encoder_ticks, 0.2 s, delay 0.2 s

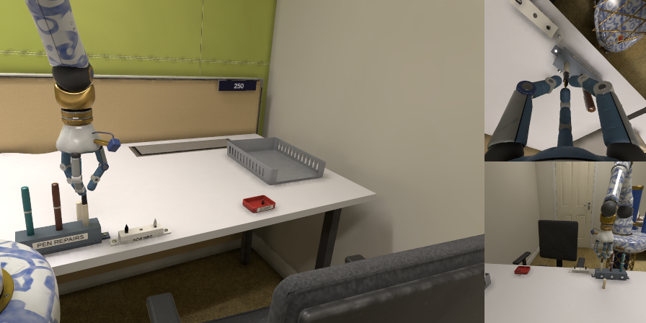R joints 7 26 9 117 -7 36 -124, 472 -2 141, 3 -1 -100, -64 77 -2, 14, tips 0 -15 147, 13 8 146, -13 8 147. Torso joints 531. Base. Camera -268 -325 495, 94 -4 -34, -1 -100 9
2131,2346,2146,3377,1966,2457,641,14,0,-15,147,13,8,146,-13,8,147,531,0,0,2048

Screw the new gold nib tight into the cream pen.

2198,2351,2224,3376,1910,2464,393,0,0,-5,147,6,3,147,-8,5,147,531,0,0,2048
